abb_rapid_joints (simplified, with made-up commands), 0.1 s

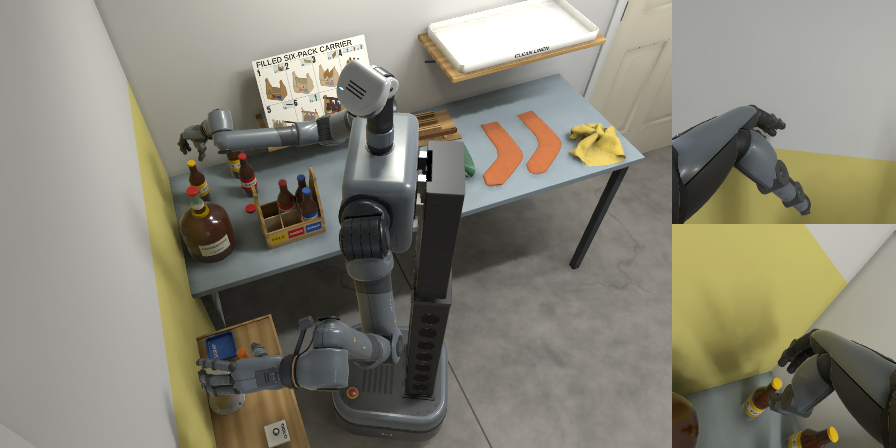R joints 28 34 -21 86 8 -65 54, 711 -322 305, 21 0 -98, 90 -40 19, 43, tips 16 17 124, 26 76 125, 6 76 125, -13 41 66. L joints -11 19 79 141 83 -87 32, 313 513 554, 70 -46 -55, -69 -64 -34, 96, tips 17 13 122, 29 -106 123, 6 -107 125, -18 -107 121. Torso joints 854. Base. Camera -22 966 1565, 13 -62 -77, -99 -13 -6
T_ROB_R: MoveAbsJ [28.3,34.5,-21.1,86.1,8.4,-65.0,53.6], v10, fine, tool0;
T_ROB_R: g_MoveTo 42.6;
T_ROB_R: Set_thumb [16.5,17.3,123.6];
T_ROB_R: Set_index [26.2,76.3,124.5];
T_ROB_R: Set_middle [5.6,76.4,124.7];
T_ROB_R: Set_ring [-13.1,40.6,66.2];
T_ROB_L: MoveAbsJ [-10.8,18.9,79.3,141.1,82.5,-87.1,31.6], v10, fine, tool0;
T_ROB_L: g_MoveTo 96.0;
T_ROB_L: Set_thumb [16.8,12.6,122.0];
T_ROB_L: Set_index [29.1,-106.0,123.5];
T_ROB_L: Set_middle [5.6,-106.9,124.6];
T_ROB_L: Set_ring [-18.0,-107.0,121.0];
Set_torso [854.0];
Set_base [0.0,0.0,0.0];

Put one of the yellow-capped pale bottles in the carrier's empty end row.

T_ROB_R: MoveAbsJ [29.3,32.1,-18.3,75.1,6.5,-54.5,59.0], v500, fine, tool0;
T_ROB_R: g_MoveTo 43.0;
T_ROB_R: Set_thumb [16.6,18.1,123.6];
T_ROB_R: Set_index [26.2,76.7,124.8];
T_ROB_R: Set_middle [5.6,76.3,124.8];
T_ROB_R: Set_ring [-13.4,40.7,65.5];
T_ROB_L: MoveAbsJ [-10.8,18.9,79.2,141.0,82.5,-87.1,31.6], v10, fine, tool0;
Set_base [-0.1,0.0,0.0];
